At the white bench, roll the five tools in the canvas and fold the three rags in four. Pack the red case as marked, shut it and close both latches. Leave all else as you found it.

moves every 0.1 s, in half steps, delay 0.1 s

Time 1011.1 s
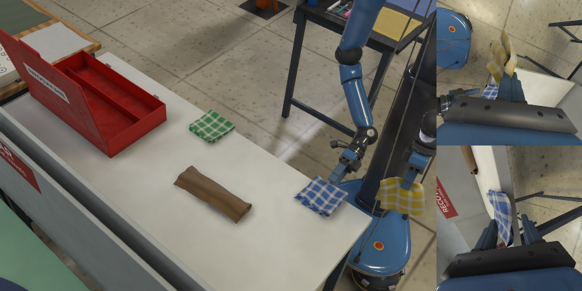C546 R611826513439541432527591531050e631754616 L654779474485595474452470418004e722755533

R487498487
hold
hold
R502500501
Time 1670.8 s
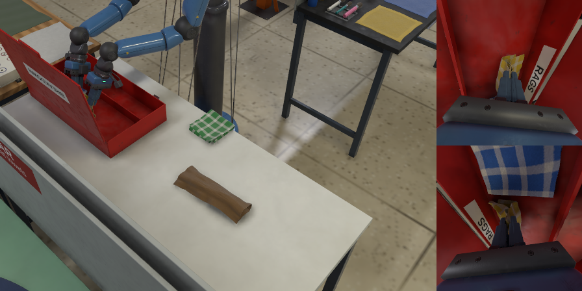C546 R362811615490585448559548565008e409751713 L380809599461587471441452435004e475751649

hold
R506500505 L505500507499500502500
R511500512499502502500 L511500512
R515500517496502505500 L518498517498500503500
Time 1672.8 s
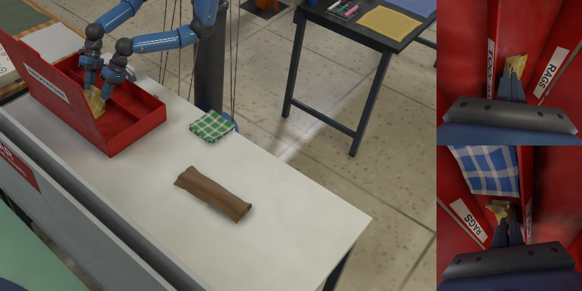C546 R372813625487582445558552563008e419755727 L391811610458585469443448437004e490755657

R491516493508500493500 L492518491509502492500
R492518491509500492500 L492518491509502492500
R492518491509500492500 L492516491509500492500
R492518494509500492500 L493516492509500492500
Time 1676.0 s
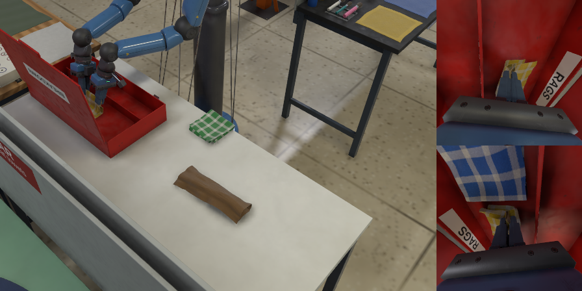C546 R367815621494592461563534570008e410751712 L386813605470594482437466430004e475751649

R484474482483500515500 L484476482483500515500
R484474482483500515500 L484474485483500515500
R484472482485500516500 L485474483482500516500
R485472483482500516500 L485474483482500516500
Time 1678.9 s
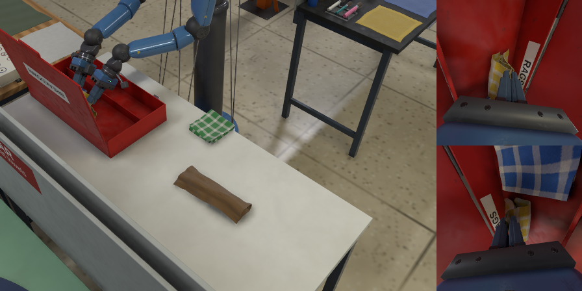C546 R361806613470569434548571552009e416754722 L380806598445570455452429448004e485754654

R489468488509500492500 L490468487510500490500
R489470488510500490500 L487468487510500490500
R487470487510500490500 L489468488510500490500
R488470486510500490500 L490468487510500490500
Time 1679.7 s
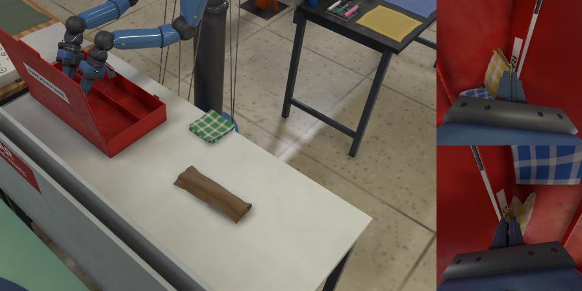C546 R356793608481582446557554562008e407750708 L374792592456583467443445438004e472749647

R476498476507500495500 L476498473507500495500
R479500475505500497500 L476500476507500495500
R482502478502500497500 L481502479504500495500
R485506483501500498500 L485506483
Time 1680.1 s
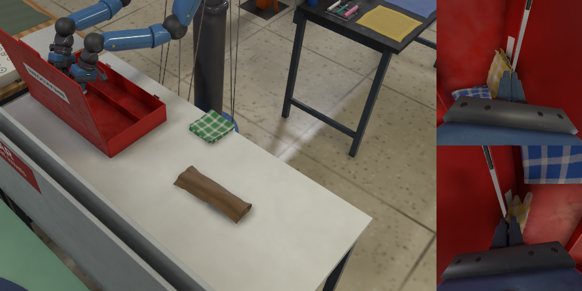C546 R350793602484585450559549565008e401745700 L369792586460587471441451436004e463745641

R490508490 L490508490
R495506496 L497504495
hold
hold
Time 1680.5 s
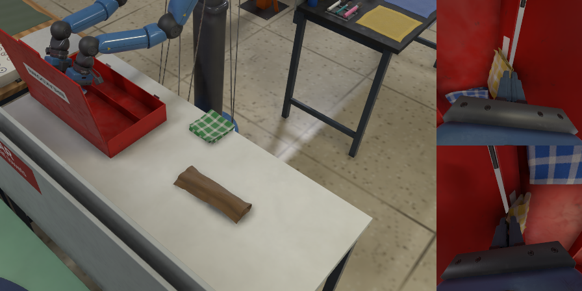C546 R348795599485586450559548565008e399743696 L367793583460587472441452435004e460742639

hold
hold
hold
R500506500 L500508503
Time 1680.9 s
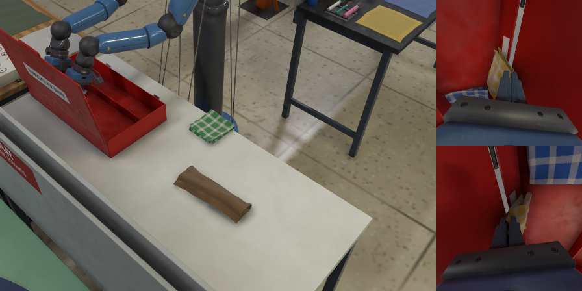C546 R348795599485585450559548565008e399743697 L367793583460587472441452435004e460742639

R500514500 L500516503
R502522501499502502500 L500522503499498502500
R502526504498502503500 L502526504498498503500
R507526508496500505500 L507526508495500503500
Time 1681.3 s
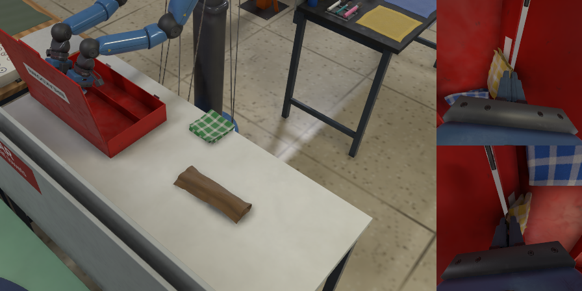C546 R348798599484585450559548564008e399743697 L367796584460587471441451435004e460743639

R510522510493500505500 L510522510495500503500
R511520512493500505500 L513522513495500506500
R511518512493500505500 L512520514495500506500
R514520514493500505500 L513520516493500505500
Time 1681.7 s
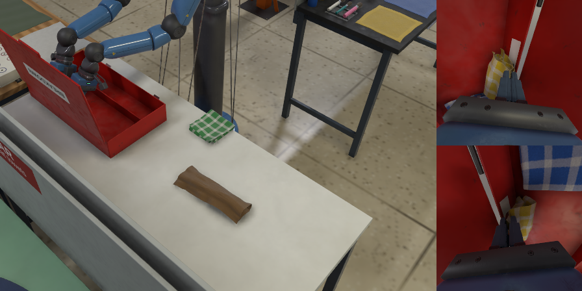C546 R350803601481583447557553562008e402746700 L368802586457584468443447437004e464745642

R513520516494500508500 L513518513493500505500
R512518514494500508500 L514520514495500506500
R514518514493500505500 L513518516494500508500
R514518514493500505500 L513518516492500507500
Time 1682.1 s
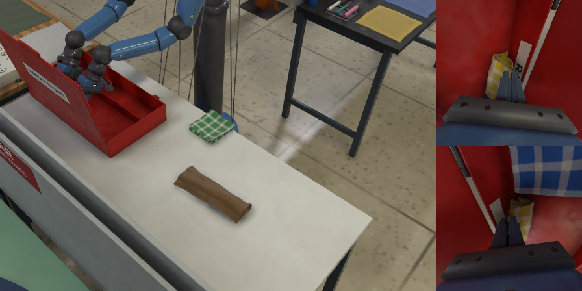C546 R352807604477579443555559560008e406749706 L371807589454581464446442439004e470748645

R513516516492500507500 L513518516493500505500
R513516516493500505500 L515518517493500505500
R513516516493500505500 L515518517493500505500
R515518517496500505500 L516518515496500505500
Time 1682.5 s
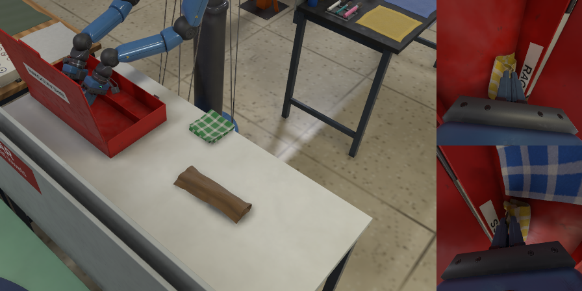C546 R355811608474575439552564557009e409751711 L374811592450577460448436443004e475751649

R516518518496500505500 L516516515496500505500
R516516515495500503500 L515516517495500503500
R516516515495500503500 L515516517495500503500
R515516517496500505500 L516518518496500505500
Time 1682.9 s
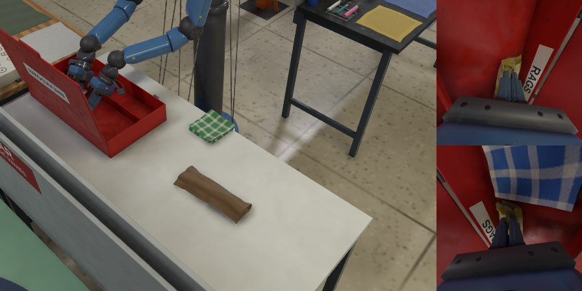C546 R359815611472572437550567554009e413753716 L378815596448574457450433445004e480752652

R515516520498500503500 L515516517496500505500
R515516517 L516516515
R516516515 L516516518
R516514518 L516514518501500498500
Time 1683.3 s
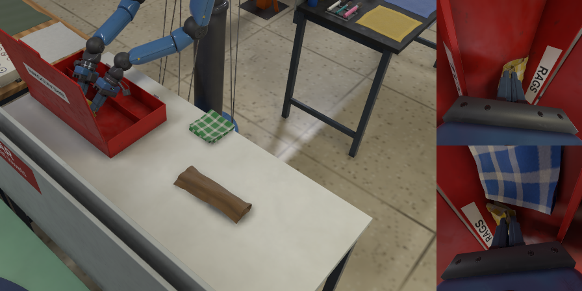C546 R362819615470570435548570553009e415754721 L381819600446571455452430447004e484753654

R516510518501500498500 L515512517
R513510516504500495500 L513508516504500498500
R511506512504500495500 L511504512505500497500
L506502505
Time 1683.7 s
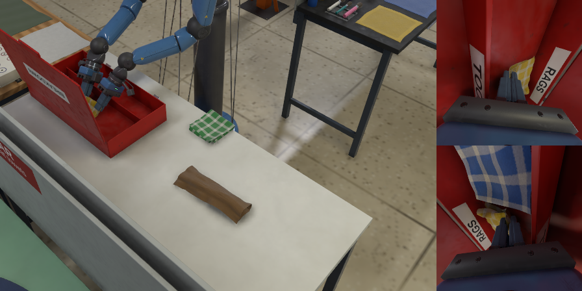C546 R366822619471571436549568554009e417754724 L385821604447572456451431446004e487754656

R502500501
L500500500
hold
hold
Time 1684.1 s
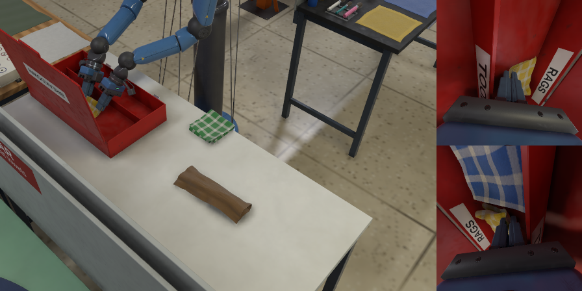C546 R366822620472572437550567554009e417754724 L385822604447574457451433445004e488754656

R500498500504500498500 L500496500502500497500
R500496500505500497500 L498492499504500495500
R498494499507500495500 L498492496505502494500
R498494499507500495500 L500494497505502494500
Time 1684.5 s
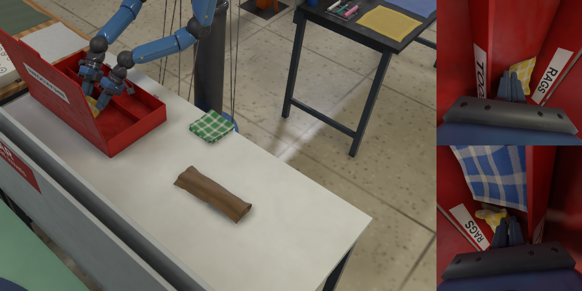C546 R366822620473574439551565556009e417754724 L385821604449576459449435444004e487754656

R498496499
hold
hold
hold
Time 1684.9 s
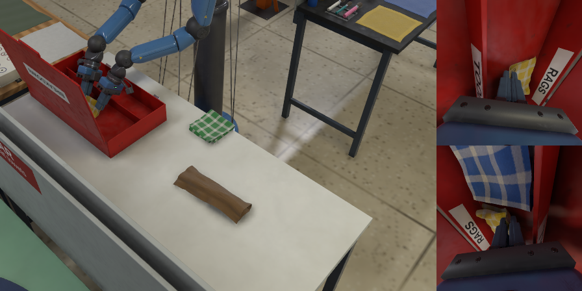C546 R366821619475576440552563558008e417754723 L385820604451578461447437443004e486754655

hold
R500500500500500500510 L500500500500500500512
R500500500500500500509
hold
hold
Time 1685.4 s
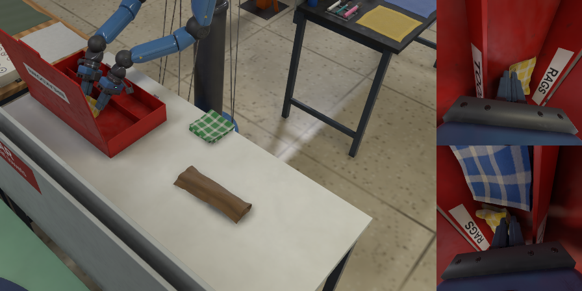C546 R366821619475576440552563558008e417754723 L385820604451578461447437443010e486754655

hold
hold
hold
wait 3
R505490504 L505490504
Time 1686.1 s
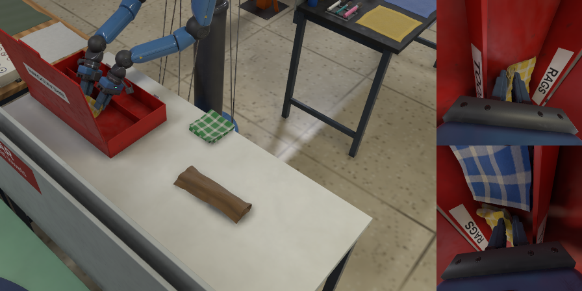C546 R366821619475576440552563558017e416754723 L385820604451578461447437443016e486754655

R510482510 L510480510
R514474514 L512472514500498500500
R516466515498500499503 L514468514501498498504
R514464514500500497500 L514464514
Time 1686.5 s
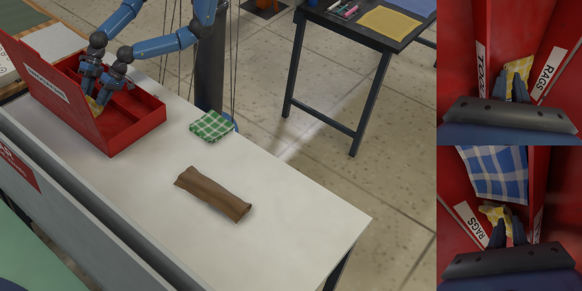C546 R368817622475576440552563558017e418755726 L387815606451578460447437442016e489754656

R511464512502500497500 L514464514504500498500
R510462510505500497500 L510462510504500498500
R508462509 L507462508502500497505
R508462509502500497500 L507462508504500495500
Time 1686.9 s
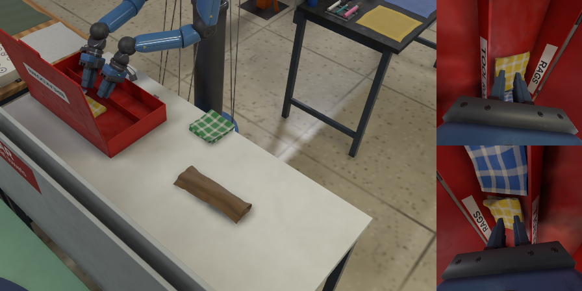C546 R371808624476578442554560559020e420755730 L390807609452579462447440441021e493755658

R508462509504500495500 L508462509504500495500
R508462509504500495500 L508462509504500498500
R508462509504500498500 L507462511504500498500
R510462510 L510462510
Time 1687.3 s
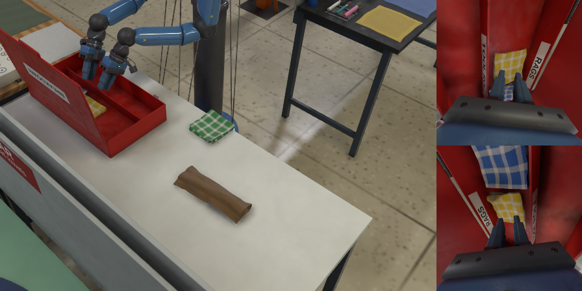C546 R373800627479580444556557560020e421755731 L392799611454582465445443439021e494755658

R513462513501500498503 L513462513
R514464514 L513464516
R516466515 L513464516500500500503
R515466517 L514464514
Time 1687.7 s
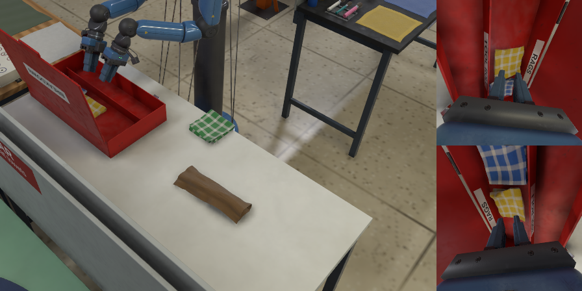C546 R376791629479581445556556561020e422755733 L394790614455582465445443439021e495755659

R512464514 L514464514
R511466512 L512468514
R511470512 L510472513
R510476510 L510476510
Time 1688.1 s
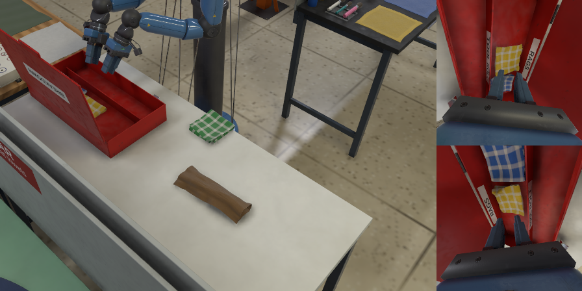C546 R378784633479581445556556561023e423755735 L397783617455582465445443439024e498755660

R507482508 L508480509
R503490505
R502496501 L500496500
hold
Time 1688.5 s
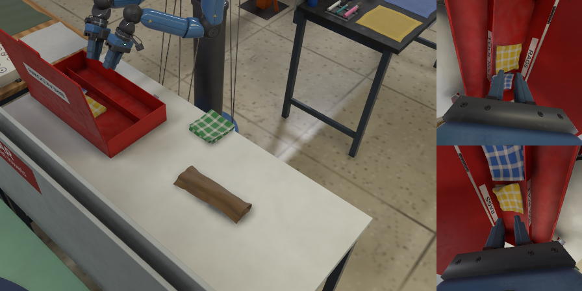C546 R380780634479581445556556561023e424755737 L399779619455582465445443439024e498755660

L500500500
hold
B499503500
B497507500
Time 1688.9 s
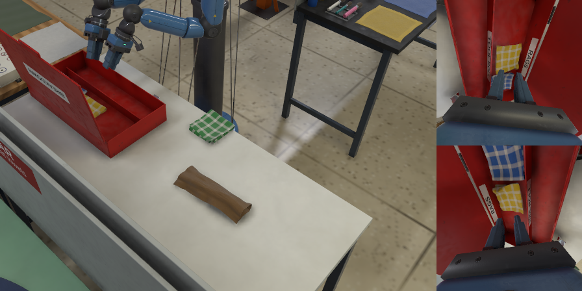C546 R380781634479581445556556561023e424755737 L399779618455582465445443439024e498755660

B495513500
B493518501
B491522501
B490526501
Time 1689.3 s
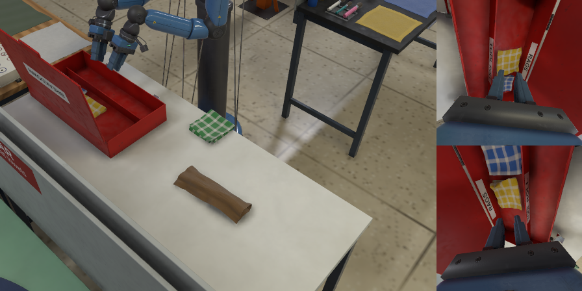C546 R386781632479581445556556561023e429755734 L405779616455582465445443439024e504755658

B488530501
B487534501
B485537501
B484540501
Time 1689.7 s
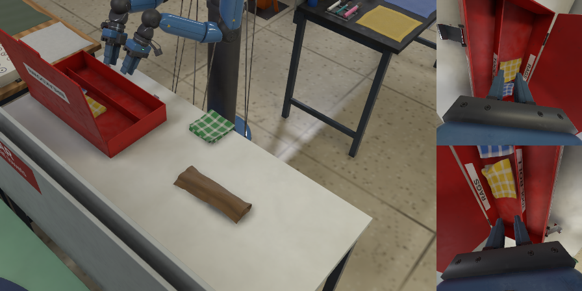C546 R400781626479581445556556561023e442755729 L419779610455582465445443439024e517755653

B483543501
B483546501
B482547501
B481547501
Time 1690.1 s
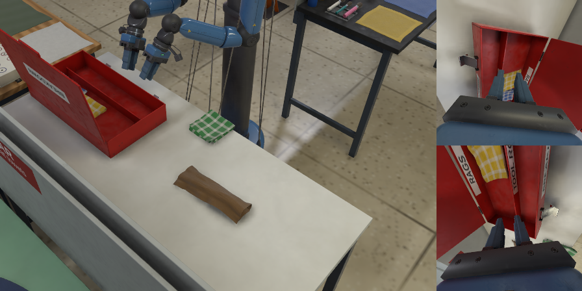C546 R420780617479581444555556561023e461755721 L439779602455582465445443438024e536755645

B481548501
B481548501
B482548501
B482546502
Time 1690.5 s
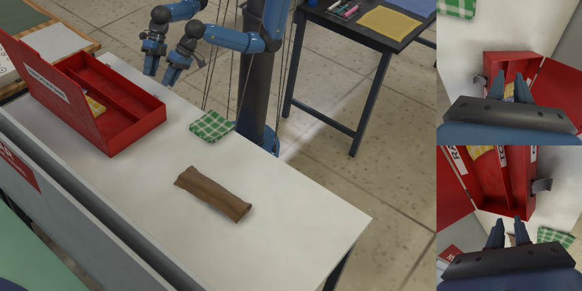C546 R442780608480581444555556561023e482755712 L461779593455582465445443438024e558755637

B482545502
B483543501
B484541501
B485537501
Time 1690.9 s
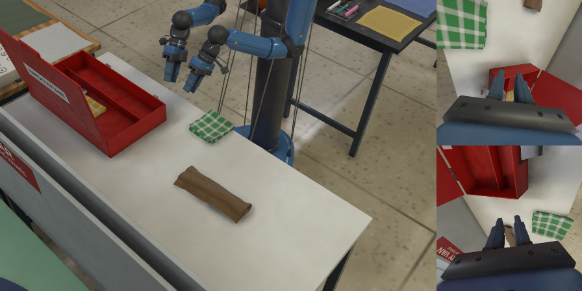C546 R462780600480581444555556562023e502755704 L482779584455582464446443438024e578755629

B487534501
B489530501
B490526501
B491521500
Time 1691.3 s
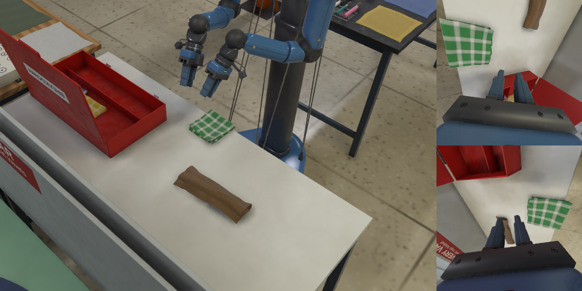C546 R478780594480581444555556562023e518755698 L497779578455582464446443438024e594755623

B493517500
B495513500
B497508500
hold
